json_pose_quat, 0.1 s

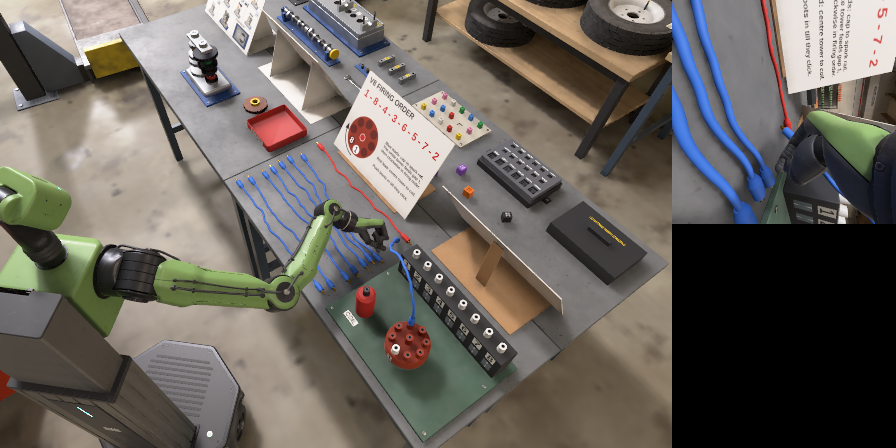R 408 -717 848, -49 -54 -69, 73 -68 1, 0, tips 10 53 117, 20 37 115, 7 45 63, -10 43 56. Base. Camera -418 -684 2113, 58 8 -81, 14 -99 0
{"arm": {"position": [0.408, -0.717, 0.848], "rotation": [0.161, 0.842, 0.367, -0.362], "gripper": 0.000, "thumb": [0.010, 0.053, 0.117], "index": [0.020, 0.037, 0.115], "middle": [0.007, 0.045, 0.063], "ring": [-0.010, 0.043, 0.056]}, "base": [0.000, 0.000, 0.000]}

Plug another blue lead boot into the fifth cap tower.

{"arm": {"position": [0.408, -0.717, 0.859], "rotation": [0.164, 0.839, 0.366, -0.367], "thumb": [0.015, 0.041, 0.125], "index": [0.016, 0.054, 0.125], "middle": [0.007, 0.044, 0.074], "ring": [-0.010, 0.040, 0.066]}}
